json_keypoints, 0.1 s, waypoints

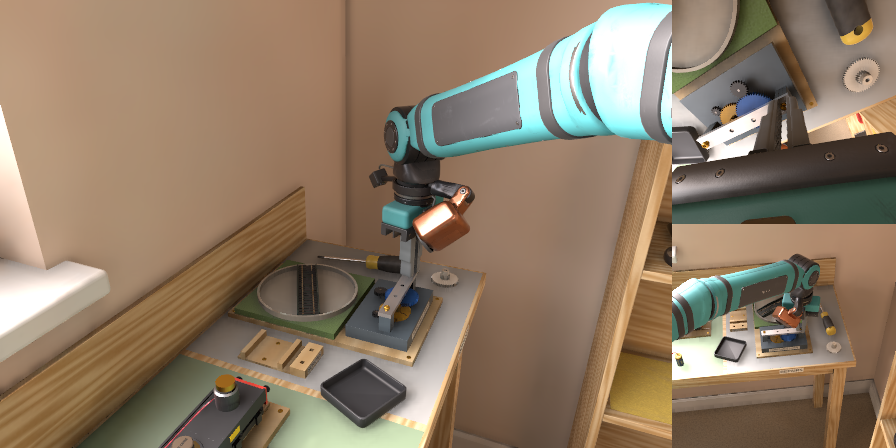R 504 -524 74, 0 0 -100, -31 -95 0, 8. Camera 338 214 494, 34 -84 -42, -93 -37 -1
{"arm": {"points": [504.0, -524.4, 193.9, 508.6, -511.1, 73.9, 500.0, -537.7, 73.9]}}

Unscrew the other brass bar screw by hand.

{"arm": {"points": [504.3, -525.2, 193.9, 497.8, -517.0, 74.0, 510.7, -532.4, 73.9]}}
